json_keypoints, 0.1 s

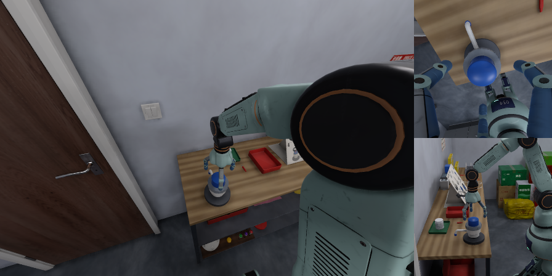R 401 10 171, -1 0 -100, -75 -66 1, 120, tips 0 -68 146, 59 34 147, -59 34 147. Base. Camera 55 183 677, 75 -25 -62, -31 -95 0
{"arm": {"points": [403.0, 10.1, 291.5, 454.4, 56.4, 170.9, 348.6, -35.5, 172.0], "thumb": [0.0, -68.3, 146.5], "index": [59.0, 33.9, 146.7], "middle": [-58.8, 33.9, 146.7]}, "base": [0.0, 0.0, 0.000]}

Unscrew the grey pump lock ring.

{"arm": {"points": [405.3, 10.3, 255.2, 457.0, 56.6, 134.9, 351.4, -35.2, 135.6], "thumb": [0.0, -67.5, 146.1], "index": [59.0, 34.5, 146.5], "middle": [-58.8, 34.5, 146.5]}, "base": [-0.1, 0.2, 0.000]}
